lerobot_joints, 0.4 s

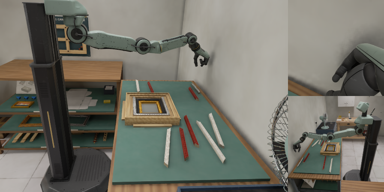R joints -7 74 31 12 -64 14, 943 182 222, 2 34 -94, 100 -3 1, 10, tips 20 35 148, 21 77 151, 8 52 90, -13 48 80. Torso joints 584. Base. Camera 345 -1307 614, 11 91 -40, 99 -10 4
{"j1.pos": -6.9, "j2.pos": 73.7, "j3.pos": 30.8, "j4.pos": 11.5, "j5.pos": -64.1, "j6.pos": 14.0, "grip.pos": 9, "thumb_x.pos": 20.0, "thumb_y.pos": 35.2, "thumb_z.pos": 148.4, "index_x.pos": 21.2, "index_y.pos": 77.5, "index_z.pos": 150.5, "middle_x.pos": 7.9, "middle_y.pos": 52.1, "middle_z.pos": 89.7, "ring_x.pos": -13.3, "ring_y.pos": 48.3, "ring_z.pos": 79.7, "t1.pos": 583.7, "forward.pos": 0.0, "left.pos": 0.0, "turn_left.pos": 0.0}

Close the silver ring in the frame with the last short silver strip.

{"j1.pos": -6.9, "j2.pos": 74.3, "j3.pos": 30.8, "j4.pos": 11.5, "j5.pos": -64.7, "j6.pos": 14.1, "grip.pos": 9, "thumb_x.pos": 19.9, "thumb_y.pos": 35.7, "thumb_z.pos": 148.4, "index_x.pos": 21.1, "index_y.pos": 77.4, "index_z.pos": 150.5, "middle_x.pos": 7.8, "middle_y.pos": 52.1, "middle_z.pos": 89.8, "ring_x.pos": -13.4, "ring_y.pos": 48.3, "ring_z.pos": 79.2, "t1.pos": 535.8, "forward.pos": 0.1, "left.pos": 0.0, "turn_left.pos": 0.0}
